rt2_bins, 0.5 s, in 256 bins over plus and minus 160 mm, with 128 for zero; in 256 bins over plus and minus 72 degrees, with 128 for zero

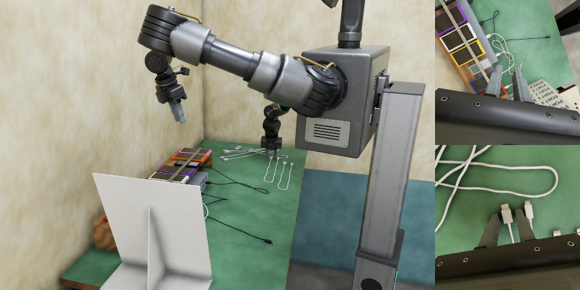R 530 -636 16, 8 -28 -96, -96 -29 0, 30. L 528 185 422, -13 -29 -95, -91 41 0, 20. Base. Camera -182 1120 732, 49 -81 -33, -86 -52 0

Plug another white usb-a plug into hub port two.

0 128 128 130 128 128 128 255 128 128 128 128 128 128 209 128 128 128
